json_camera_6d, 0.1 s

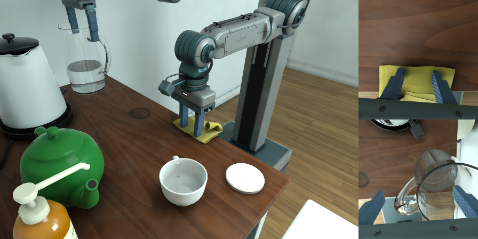R -282 -257 720, -1 83 56, -71 -40 58, 110. L 31 20 643, -2 83 56, -64 -44 63, 44. Camera 392, 1 -83 -56
{"right": {"position": [-0.282, -0.257, 0.720], "rotation": [-0.707, 0.391, -0.590, -0.707, -0.404, 0.580], "gripper": 0.110}, "left": {"position": [0.031, 0.020, 0.643], "rotation": [-0.768, 0.345, -0.539, -0.640, -0.436, 0.633], "gripper": 0.044}}

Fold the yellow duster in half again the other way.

{"right": {"position": [-0.282, -0.257, 0.720], "rotation": [-0.707, 0.390, -0.590, -0.707, -0.404, 0.580], "gripper": 0.110}, "left": {"position": [0.049, 0.014, 0.662], "rotation": [-0.729, 0.378, -0.571, -0.684, -0.413, 0.601], "gripper": 0.044}}
